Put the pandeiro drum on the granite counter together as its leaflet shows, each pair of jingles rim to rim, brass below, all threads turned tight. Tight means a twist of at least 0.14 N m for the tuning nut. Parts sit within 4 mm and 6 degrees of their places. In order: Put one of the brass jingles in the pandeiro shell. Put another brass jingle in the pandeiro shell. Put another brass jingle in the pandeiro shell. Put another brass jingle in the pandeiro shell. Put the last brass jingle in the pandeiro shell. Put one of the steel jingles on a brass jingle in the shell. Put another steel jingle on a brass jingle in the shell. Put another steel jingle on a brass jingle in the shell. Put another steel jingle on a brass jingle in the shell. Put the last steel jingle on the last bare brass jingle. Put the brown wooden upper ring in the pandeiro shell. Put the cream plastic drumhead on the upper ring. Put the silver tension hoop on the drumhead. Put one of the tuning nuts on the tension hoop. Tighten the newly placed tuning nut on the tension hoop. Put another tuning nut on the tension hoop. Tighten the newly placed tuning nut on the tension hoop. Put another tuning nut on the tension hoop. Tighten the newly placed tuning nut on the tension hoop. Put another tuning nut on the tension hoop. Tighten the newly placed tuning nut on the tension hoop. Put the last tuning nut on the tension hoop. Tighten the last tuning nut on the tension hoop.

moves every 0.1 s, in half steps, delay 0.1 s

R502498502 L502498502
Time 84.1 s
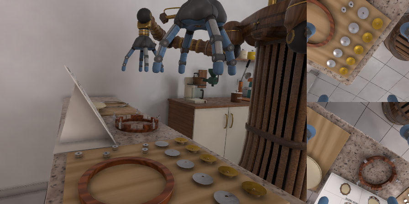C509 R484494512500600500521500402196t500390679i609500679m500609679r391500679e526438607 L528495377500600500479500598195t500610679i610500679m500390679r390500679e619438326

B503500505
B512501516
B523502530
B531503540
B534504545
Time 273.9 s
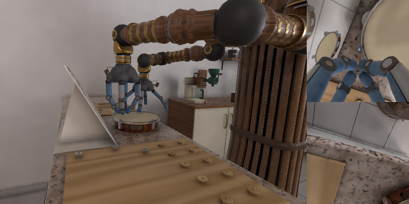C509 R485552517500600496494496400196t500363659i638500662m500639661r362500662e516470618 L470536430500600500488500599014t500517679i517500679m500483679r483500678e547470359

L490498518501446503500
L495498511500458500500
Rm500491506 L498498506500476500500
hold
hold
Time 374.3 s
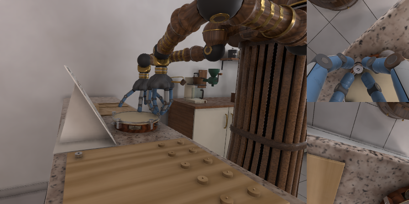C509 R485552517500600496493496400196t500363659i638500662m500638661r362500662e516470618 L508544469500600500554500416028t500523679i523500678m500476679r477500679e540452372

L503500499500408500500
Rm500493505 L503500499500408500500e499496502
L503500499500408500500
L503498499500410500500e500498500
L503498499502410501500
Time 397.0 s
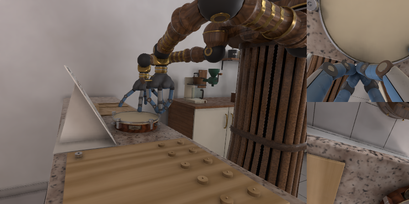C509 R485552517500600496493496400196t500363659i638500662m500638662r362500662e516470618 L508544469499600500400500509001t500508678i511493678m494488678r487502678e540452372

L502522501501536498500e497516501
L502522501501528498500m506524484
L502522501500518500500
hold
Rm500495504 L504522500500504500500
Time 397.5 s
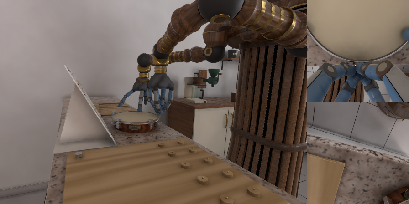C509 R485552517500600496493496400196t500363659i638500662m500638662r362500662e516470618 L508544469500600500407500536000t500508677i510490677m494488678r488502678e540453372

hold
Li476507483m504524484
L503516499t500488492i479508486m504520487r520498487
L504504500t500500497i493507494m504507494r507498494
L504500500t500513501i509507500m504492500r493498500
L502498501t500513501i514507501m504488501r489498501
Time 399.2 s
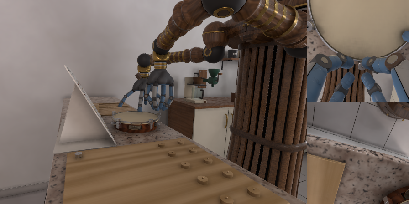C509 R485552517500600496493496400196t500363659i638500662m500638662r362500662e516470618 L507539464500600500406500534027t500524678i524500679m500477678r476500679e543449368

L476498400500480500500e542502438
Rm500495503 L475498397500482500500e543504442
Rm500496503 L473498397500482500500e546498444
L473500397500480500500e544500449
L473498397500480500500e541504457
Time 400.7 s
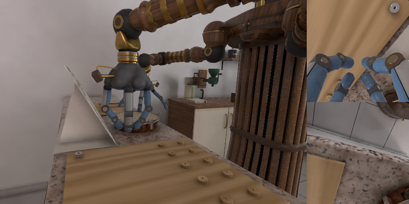C509 R485552517500600496493496400196t500363659i638500662m500637662r362500662e516470619 L480538381500600501402500480028t500524678i524500679m500477678r476500679e572451335

Rm501496503 L422508433497480501500e452524536
L419510450497480501500e441524546
Rm501497503 L425512463497482501500e440524552
L435508474497484503500e448520549
Rm500496503 L452508481498486504500e458518543
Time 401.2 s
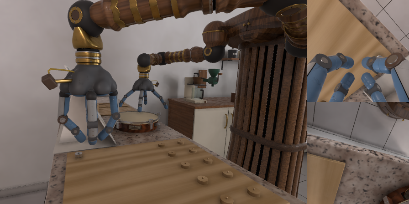C509 R485552517500600497493497400196t500363659i638500662m500639661r362500662e516470619 L458541363501600501408502461028t500524678i524500679m500477678r476500679e560457344

L469504495501490503500e471516531
L487508514505496504500e483522514
Rm500495504 L495506526507500503500e494516508
L501510529510500502500e498516506
Rm500494504 L498504530509500504500
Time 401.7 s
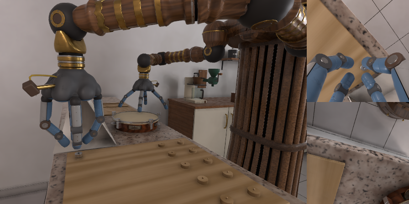C509 R485552517500600496493496400196t500363659i638500662m500639661r362500662e516470619 L451543364500600505411502455028t500524678i524500679m500477678r476500679e554461350

L499508528510500502500
L498504519508500501500
L501502507
L504500502502500501500
hold
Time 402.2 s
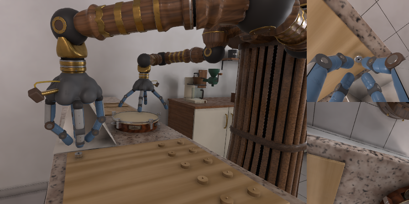C509 R485552517500600496493496400196t500363659i638500662m500639661r362500662e516471619 L449545370498599511411504455028t500524678i524500679m500477678r476500679e554463350

Rm501494504
L500510500
Rm501493504 L496526498
L496534498
L500534500
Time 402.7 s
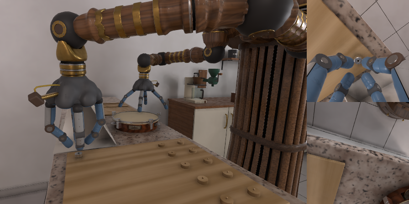C509 R485552517500600496493496400196t500363659i638500662m500639661r362500662e516471619 L449548371498599512411504455028t500524678i524500679m500477678r476500679e554466351

L503530503
L503524503
L502512501
L502504501
hold
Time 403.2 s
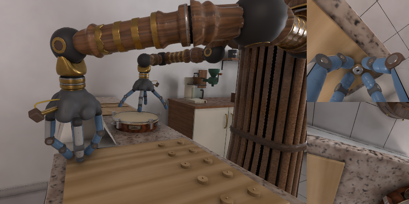C509 R485552517500600496493496400196t500363659i638500662m500638662r362500662e516471619 L448555371498599512411504455028t500524678i523500678m500477678r476500679e553470352

Rm500495504
hold
Lt500496500i496500500m500504500r505500500
Rm500494504
Lt500496500m500504500r505500500
Lt500496500i496500500m500505500r505500500
Lt500496500i496500500m500505500r505500500
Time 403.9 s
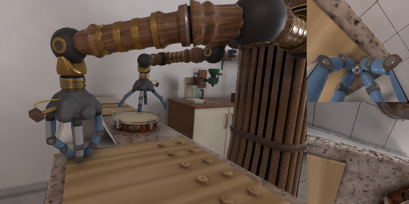C509 R485552517500600496493496400196t500363659i638500662m500639661r362500662e516471619 L448555371498599512411504455020t500520679i521500678m500480679r481500679e553470352

Rm500493505 Lt500496500i496500500m500505500r506500500
Lt500499500i499500500m500502499r503500499
Lt500496498i495500497m500506496r507500496
Lt500494496i491500495m500510494r510500494
Rm501493505 Lr510500494
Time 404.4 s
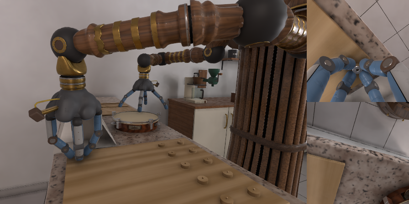C509 R485552517500600496493496400196t500363659i638500662m500639661r362500662e516471619 L448555371498599512411504455017t500518679i519500679m500482679r483500680e553470352

Rm501492505
Li492501496
Lr508499496
L503496499
L504496495e496496505
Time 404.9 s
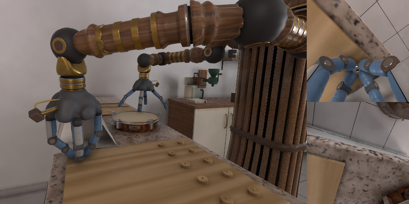C509 R485552517500600496493496400196t500363659i638500662m500638661r362500662e516471619 L448555371498599512411504455015t500517678i518499678m500483679r484501679e553470352

L505496485i493501496m501507496r507498496
L506494476t500497498i495501497m501506497r505498497
L506496470r506498497
L506500470
L507500475
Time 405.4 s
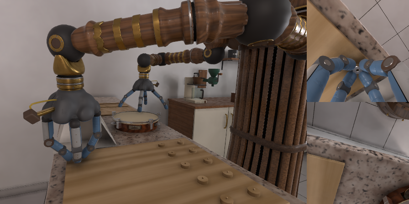C509 R485552517500600496493496400196t500363659i638500662m500638662r362500662e516471619 L449555366498599512411504455015t500517678i519500678m500483679r484500679e554469351

L505500483
L505502489
hold
hold
L503500499r505500498
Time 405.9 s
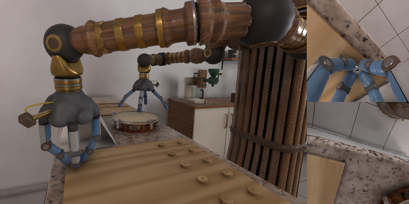C509 R485552517500600496493496400196t500363659i638500662m500638662r362500662e516471619 L450555362498599512411504455015t500517678i519500678m500483679r484500679e555470350

Lt500498499i497500499m501503499r502500499
Lt500501500i501500500m500499500r500500499
Lr499500500
Rm500494504 Lt500502500i502500500m500498500r498500500
Lt500502500i503500500m500498500r498500500
Lt500504500i504500500m500496500r497500500
Lt500504500i505500501r497500500
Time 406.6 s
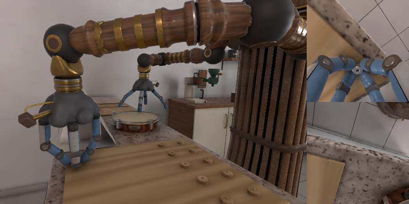C509 R485552517500600496493496400196t500363659i638500662m500638662r362500662e516471619 L450555362498599512411504455019t500519678i520500678m500481679r481500679e555470350

Lt500504500i505500501
Lt500502500
Lt500499500i505500501
L503496499t500499500
L503490497
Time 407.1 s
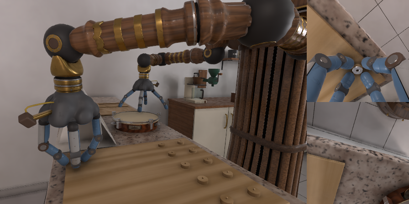C509 R485552517500600496493496400196t500363659i638500662m500638661r362500662e516471619 L450555362498599512411504455026t500523678i524500677m500477679r479500679e555470350

L503482497i501500501m500499500r499500500
L503476497i498500501r498500500
Rm501494504 L503480497t500501501
L503490499
L502496501
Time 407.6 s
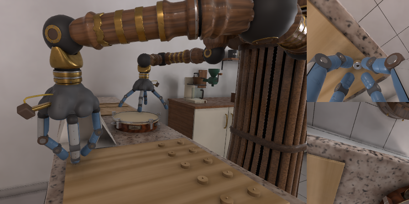C509 R485552517500600496493496400196t500363659i638500662m500638661r362500662e516471619 L450551362498599512411504455027t500523679i525500679m500477679r477500679e555468349

L502496501498500499500
L502494501496500500500
L502492501496500500500
L504492502496484498500
L504492502497458497500e491492511
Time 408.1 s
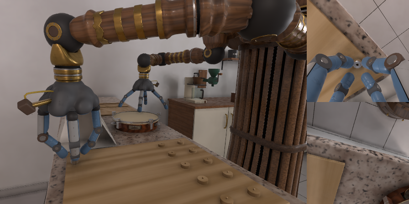C509 R485552517500600496493496400196t500363659i638500662m500638661r362500662e516471619 L450549362498600509412503453028t500524679i524500679m500477679r477500679e555467350

Re478494480 L503492499498444495500e491488511
L502492501496440494500
L504494502496440494500
L502488501497440497500
L503492499497440497500e492490509
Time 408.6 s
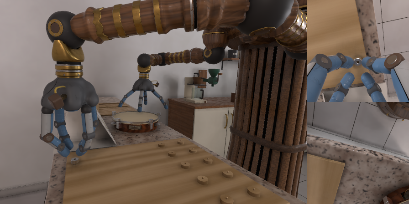C509 R485552517500600496493496400196t500363659i638500662m500638661r362500662e516471619 L450548362499600505449504414028t500524679i524500679m500477679r477500679e554464351

Re478494480 L503492499497440497500e490486513
L504494502496440498500
L504496502494440498500
L502490501496440498500
L503494499498440499500e490494513
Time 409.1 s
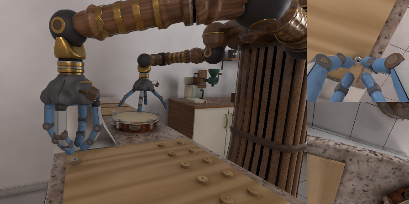C509 R485552517500600496493496400196t500363659i638500662m500638661r362500662e516471619 L450546363499600501506501400028t500524679i524500679m500477679r477500679e554461351

Re480494480 L503494499498440499500
L502494501499440497500
L502496501500456500500
L504504500500480500500
hold
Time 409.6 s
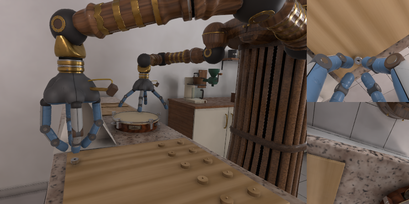C509 R485552517500600496493496400196t500363659i638500662m500638661r362500662e516471619 L450546363500600500553500415028t500524679i524500679m500477679r477500679e553457353

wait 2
Rm500493505
R504502500 L503502499
R504492500 L503516499
R503478499 L503530497
R505460498m500494504 L505534498
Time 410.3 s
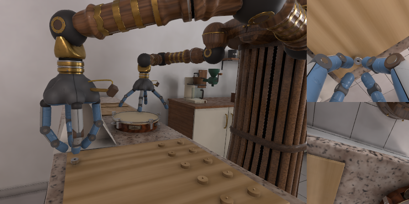C509 R485552517500600497493497400196t500363659i638500662m500637662r362500662e516471618 L450547363500600500553500415028t500524679i524500679m500477679r477500679e553458353

R516452494m500500499 L504532500
R543466482502496501500m500505497 L504524500
R571486472502494501500m500506496e480490480 L504516500
R582496466502494501500e475494476
R583500464501492498500e473502473 L503500499
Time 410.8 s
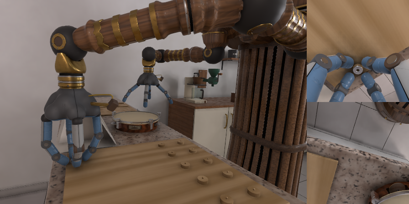C509 R494543514500600500496500400196t500363659i638500662m500636663r362500662e513465616 L450555362500600500553500415028t500524679i524500679m500477679r477500679e552463353

R584500462499490497500m500501499 L503500499e495508507
R580498461501492498500 Le492496509
R568500458501492498500e455514448
R537502470e473522467 Le495510507
Re491510490
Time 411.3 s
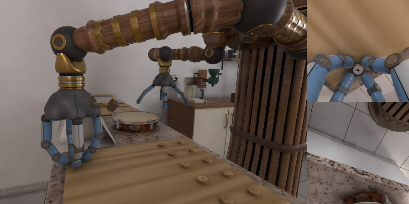C509 R515544503499600501503501400196t500363659i638500662m500638662r362500662e504465606 L450555362500600500553500415028t500524679i524499679m500477679r477500679e552464353

R503498499 Li500501500
hold
hold
hold
hold
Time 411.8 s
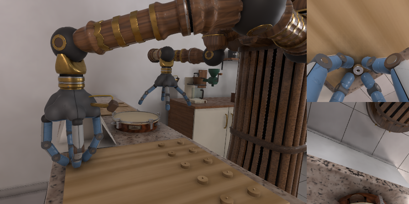C509 R517544502500600500504500400196t500363659i638500662m500638662r362500662e503466604 L450555362500600500553500415027t500523679i524500679m500477679r477500679e552464353

hold
R503498497
hold
hold
R501498498 Lt500499500i499500500m500501500r501500500
R506496492 Lt500495500i495500500m500505500r505500500
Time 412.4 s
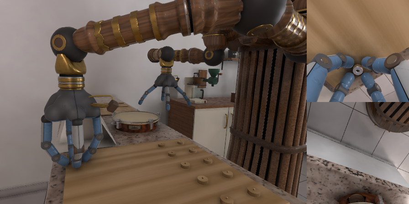C509 R517544502500600500504500400196t500363659i638500662m500638662r362500662e503466604 L450555362500600500553500415027t500523679i524500679m500477679r477500679e552464353

R512494483 L503496499
R518496469500498500500 L503486499t500495500i494500500m500505500r505500500
R525500457500496500500 L504472500t500495500i494500500m500506500r506500500
R535502443500494500500 L515456505500488500500t500495500i494500500m500505500r505500500
R543502436500494500500 L530448511500476500500t500495500i494500500m500506500r506500500
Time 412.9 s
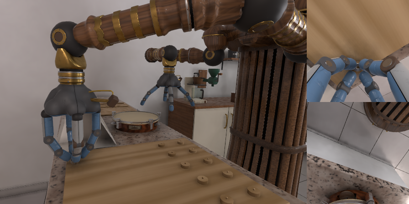C509 R521544494500600500506500400196t500363659i638500662m500638662r362500662e497467596 L450551363500600500554500416014t500516679i517500679m500483679r483500679e553462352

R547500433500494500500e451504402 L559454524502462501500t500494499i494500499m500506499r506500499e539454467
R547500433498494499500e456502400 L586468533502450501500t500494499i494500499m500506499r506500499e554448456
R546500430497492501500 L598474540501446498500t500495499i493500499m500506499r506500499e556450457
R542502433497492501500 L595476548503446499500t500494499m500506499r507500499e548452469
R535508445498494499500 L584480563503446499500t500496498i494500497m500506497r506501497e536456483
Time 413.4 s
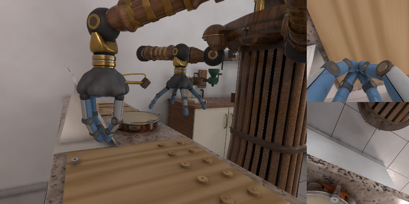C509 R533544475500600500512500401196t500363659i638500662m500638662r362500662e484467568 L470541371499600499584500446004t500511680i512500681m500488680r488499680e566448342

R526512459 L573484578503446497500t500494497i492500495m500508495r508501495e519462497
R513516480500498500500 L553482593503446497500t500494497i491500495m500509495r509501495e498464514
R506522496 L539488602502446496500r509500496e481478524
R501520503 L523490608501446498500t500494497e465508524
R501516503 L511492610501446498500
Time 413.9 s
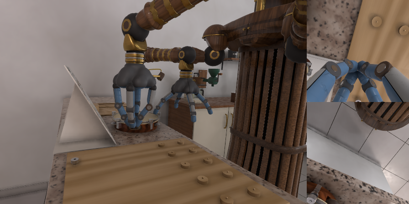C509 R537549467500600501515501401196t500363659i638500662m500638662r362500662e480470553 L485537394499600499600501496002t500510680i511500680m500488680r489500681e571435342

R502514501 L503496608503446499500i492500496r508500496
R502510501 L499496608503446499500t500495497m500508496
R502510501 L497496608501446498500e445520550
R502510501 L495496607500446500500r507500496e445522552
R502508501 L494498609502446501500i492499496e448508560
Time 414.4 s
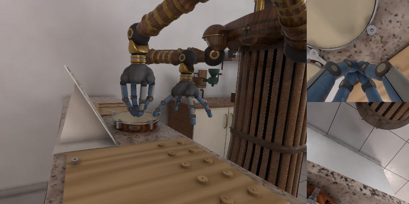C509 R537552467498600500514500401196t500363659i638500662m500638662r361500661e480472552 L485536425500600500588500547003t500510680i511500680m500488680r489499681e558436354

L494498609502446501500e450498570
R502504501501500494500 L495498607500446500500r507499496e452496575
L495494607500446500500i493500496e456496577
Rr502500501 L496496605502446501500e459498578
L496496605501446503500t500496497m500507496e462498582
